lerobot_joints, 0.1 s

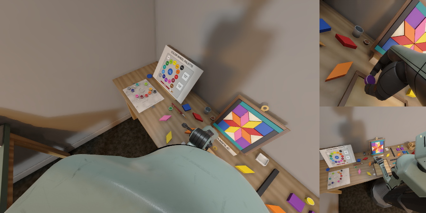R joints 7 -12 144 -12 -96 15, 430 -67 76, 0 -1 -100, 89 -45 1, 12, tips 20 34 148, 21 78 150, 8 54 76, -14 52 68. Torso joints 576. Base. Camera 92 36 765, 49 29 -82, 51 -86 0
{"j1.pos": 6.7, "j2.pos": -11.8, "j3.pos": 143.9, "j4.pos": -12.5, "j5.pos": -96.5, "j6.pos": 14.7, "grip.pos": 11, "thumb_x.pos": 19.6, "thumb_y.pos": 34.5, "thumb_z.pos": 148.4, "index_x.pos": 20.6, "index_y.pos": 77.7, "index_z.pos": 149.5, "middle_x.pos": 8.2, "middle_y.pos": 54.2, "middle_z.pos": 75.8, "ring_x.pos": -13.5, "ring_y.pos": 52.0, "ring_z.pos": 67.7, "t1.pos": 576.3, "forward.pos": 0.0, "left.pos": 0.0, "turn_left.pos": 0.0}

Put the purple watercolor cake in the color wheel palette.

{"j1.pos": -3.3, "j2.pos": -10.5, "j3.pos": 142.9, "j4.pos": -16.8, "j5.pos": -98.6, "j6.pos": 20.6, "grip.pos": 0, "thumb_x.pos": 20.7, "thumb_y.pos": 48.6, "thumb_z.pos": 144.9, "index_x.pos": 22.7, "index_y.pos": 64.3, "index_z.pos": 145.6, "middle_x.pos": 8.2, "middle_y.pos": 53.8, "middle_z.pos": 76.0, "ring_x.pos": -13.5, "ring_y.pos": 52.1, "ring_z.pos": 67.7, "t1.pos": 576.3, "forward.pos": 0.0, "left.pos": 0.0, "turn_left.pos": 0.0}
